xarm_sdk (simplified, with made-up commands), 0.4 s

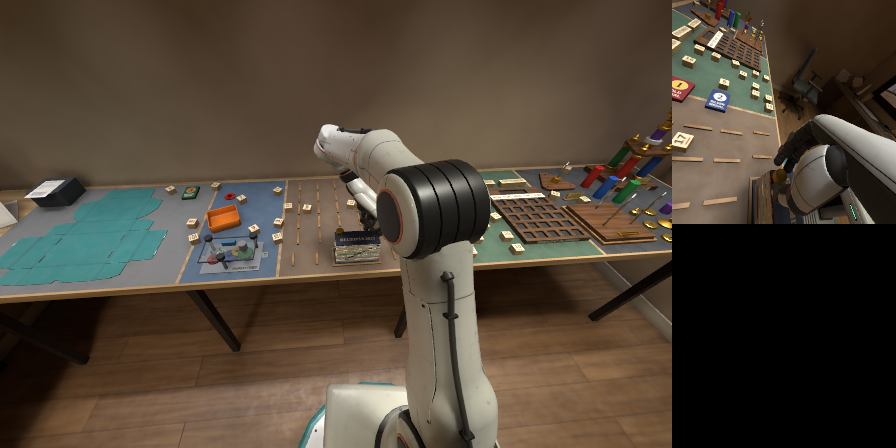R 589 56 878, 0 0 -100, -40 -92 0, 26, tips 19 41 177, 34 90 178, 9 88 177, -14 60 80, -31 59 72. Base. Camera 24 160 1433, 72 2 -69, 3 -100 0
arm.set_servo_cartesian([588.8, 56.3, 878.4, 179.9, -0.1, -23.7])
arm.set_gripper_position(163)
arm.move_thumb(18.8, 41.4, 176.7)
arm.move_index(34.0, 89.7, 178.3)
arm.move_middle(9.4, 88.1, 177.0)
arm.move_ring(-13.9, 59.8, 79.8)
arm.move_little(-31.0, 59.0, 72.3)
base.move(0.0, 0.0, 0.0)

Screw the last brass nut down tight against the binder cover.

arm.set_servo_cartesian([587.8, 57.1, 878.5, 180.1, -0.6, 24.1])
arm.set_gripper_position(156)
arm.move_thumb(20.8, 43.6, 176.8)
arm.move_index(34.0, 89.9, 178.3)
arm.move_middle(9.4, 89.1, 178.0)
arm.move_ring(-13.7, 57.6, 91.5)
arm.move_little(-29.8, 55.4, 81.9)
